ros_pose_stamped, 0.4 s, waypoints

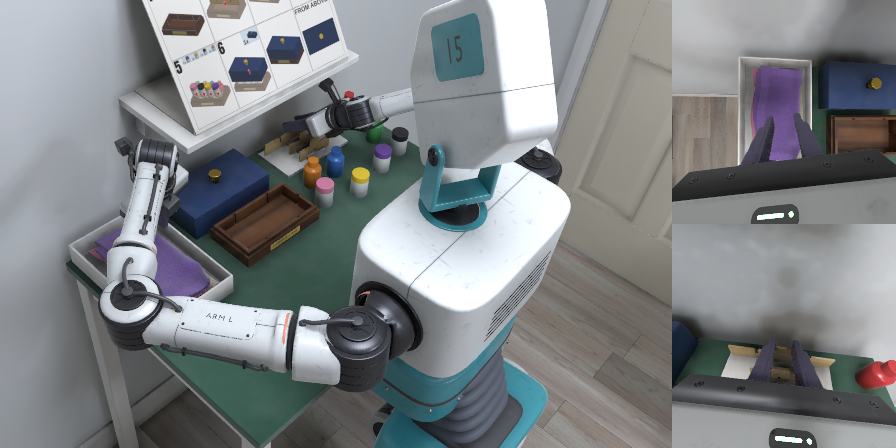R 710 -379 58, 81 -6 -59, -7 -100 0, 30. L 602 150 141, 30 -12 -95, 10 -98 15, 37. Base. Camera -263 754 1194, 41 -58 -70, -76 -64 8
right_pose: {position: {x: 0.7101, y: -0.3789, z: 0.0585}, orientation: {x: 0.891, y: -0.029, z: 0.453, w: 0.017}}
right_gripper: {position: 0.0298}
left_pose: {position: {x: 0.6023, y: 0.1500, z: 0.1414}, orientation: {x: 0.985, y: 0.061, z: 0.149, w: 0.069}}
left_gripper: {position: 0.0370}
base: {forward: 0.0000, left: 0.0000, turn_left: 0.000}

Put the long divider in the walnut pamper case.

right_pose: {position: {x: 0.7008, y: -0.3765, z: 0.1113}, orientation: {x: 0.891, y: -0.029, z: 0.452, w: 0.017}}
right_gripper: {position: 0.0214}
